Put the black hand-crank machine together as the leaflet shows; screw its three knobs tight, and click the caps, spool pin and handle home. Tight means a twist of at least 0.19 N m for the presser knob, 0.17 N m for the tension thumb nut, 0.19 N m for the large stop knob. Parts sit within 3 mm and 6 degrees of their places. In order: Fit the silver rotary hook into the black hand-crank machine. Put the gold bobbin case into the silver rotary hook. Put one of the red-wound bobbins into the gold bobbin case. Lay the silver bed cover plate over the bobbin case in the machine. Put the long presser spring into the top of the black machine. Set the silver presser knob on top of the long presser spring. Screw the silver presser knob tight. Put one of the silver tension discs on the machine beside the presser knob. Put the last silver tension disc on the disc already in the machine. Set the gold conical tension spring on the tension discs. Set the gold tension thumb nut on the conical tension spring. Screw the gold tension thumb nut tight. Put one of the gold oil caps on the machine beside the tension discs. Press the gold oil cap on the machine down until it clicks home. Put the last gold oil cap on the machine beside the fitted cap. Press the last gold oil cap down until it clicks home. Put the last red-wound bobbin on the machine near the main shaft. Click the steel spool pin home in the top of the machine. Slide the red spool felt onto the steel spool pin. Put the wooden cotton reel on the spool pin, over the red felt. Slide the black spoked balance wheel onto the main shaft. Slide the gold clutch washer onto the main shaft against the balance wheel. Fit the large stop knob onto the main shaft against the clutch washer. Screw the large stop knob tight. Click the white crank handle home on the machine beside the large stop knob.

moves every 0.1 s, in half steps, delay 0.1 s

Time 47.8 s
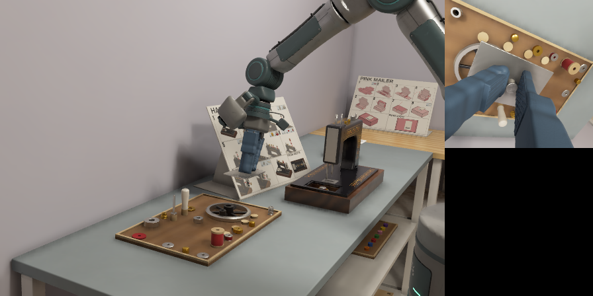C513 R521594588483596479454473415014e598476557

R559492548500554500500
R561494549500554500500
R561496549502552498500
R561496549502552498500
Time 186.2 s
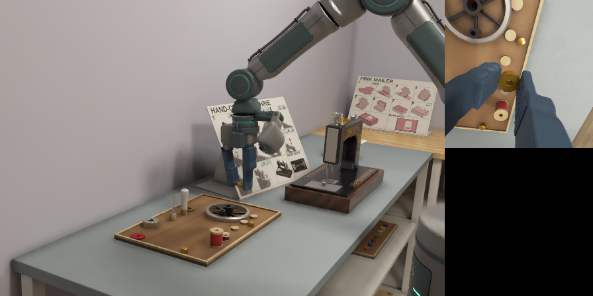C513 R521596574506600495581493442023e589477546

R569418574500514498500
R572422579500516498500
R575430584500518498500
R579436586500518500500
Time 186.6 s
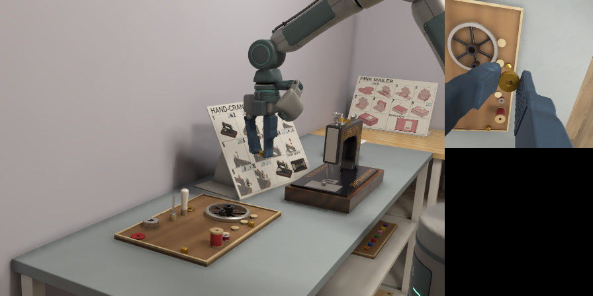C513 R535579591505600494574492433023e603470550

R579440588500518500500
R580444590502518498500
R582448591502518498500
R582452591500518498500
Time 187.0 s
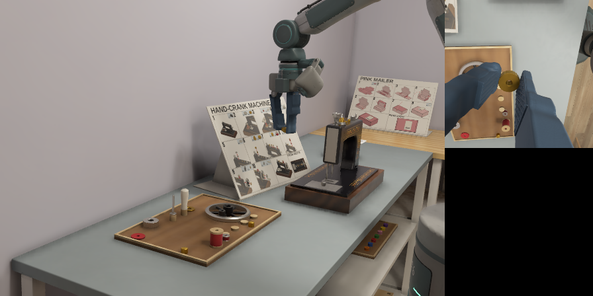C513 R552568610504600494565492424023e613467554

R584456593500516498500
R584460595502516498500
R585464595502516498500
R587468596502516498500
